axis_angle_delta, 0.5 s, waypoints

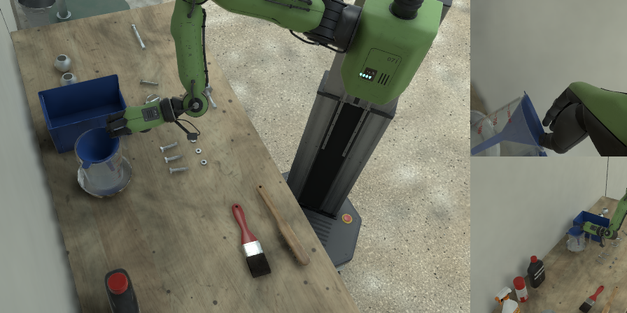R 457 -577 185, 16 -72 -68, 75 -36 55, 13, tips 15 32 125, 20 60 126, 4 61 126, -13 59 122. Camera 1081 -104 1173, -56 -13 -81, -36 93 10

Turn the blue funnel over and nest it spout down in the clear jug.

position: -2.0 1.2 2.9; rotation: -0.40 0.21 -0.89 3.2; gripper: 6.2; thumb: 0.0 -2.4 0.0; index: 0.1 2.5 0.0; middle: 0.0 2.5 0.0; ring: 0.0 2.7 0.0
